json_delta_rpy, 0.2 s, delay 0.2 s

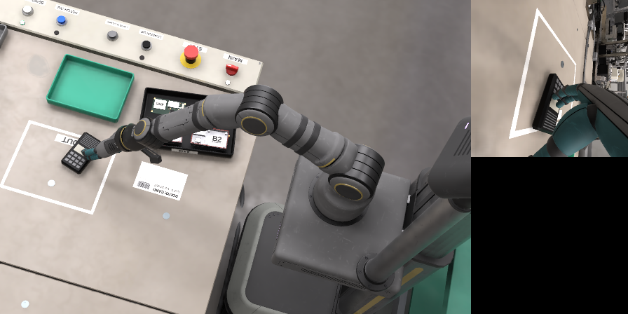R 660 -9 35, 29 -47 -83, 74 66 -12, 81, tips 13 -15 101, 19 97 99, 3 94 103. Camera 303 668 1708, 1 -41 -91, -96 -26 10

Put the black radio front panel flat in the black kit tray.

{"arm": {"position": {"x": 9.5, "y": 5.8, "z": 7.0}, "rotation": {"roll": 1.0, "pitch": -0.6, "yaw": 6.2}, "thumb": {"thumb_x": -0.1, "thumb_y": -3.3, "thumb_z": -1.7}, "index": {"index_x": -1.7, "index_y": 3.4, "index_z": -2.0}, "middle": {"middle_x": 0.0, "middle_y": 2.5, "middle_z": -2.3}}}
